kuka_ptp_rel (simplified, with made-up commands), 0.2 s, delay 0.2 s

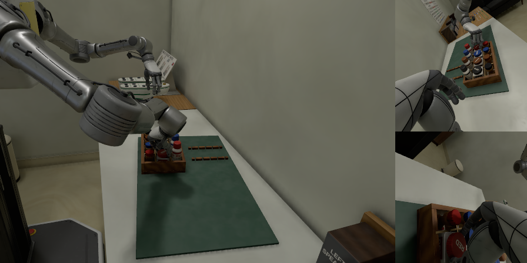R joints 47 55 -72 109 94 -40 -85, 535 -126 87, 35 24 -91, -55 83 0, 25, tips 14 22 134, 17 79 135, 7 47 77, -11 44 69. L joints 24 56 -19 110 84 -75 -34, 573 310 211, 0 0 -100, -34 94 0, 60, tips 12 -13 134, 26 -89 136, 7 -89 135, -11 -44 71. Torso joints 819. Base. Camera 310 -1050 636, 33 84 -43, 94 -34 7

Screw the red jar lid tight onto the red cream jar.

R: PTP_REL {A1 -8.46, A2 -1.79, A3 4.54, A4 3.43, A5 -26.24, A6 -0.91, A7 27.65}
R: GRIP(9.8)
R: SET_middle({middle_x 0.1, middle_y 0.0, middle_z -1.0})
R: SET_ring({ring_x 0.0, ring_y 0.5, ring_z -1.8})
L: PTP_REL {A1 0.08, A2 -0.02, A3 -0.02, A4 -0.10, A5 0.04, A6 -0.04, A7 -0.02}
L: GRIP(59.8)
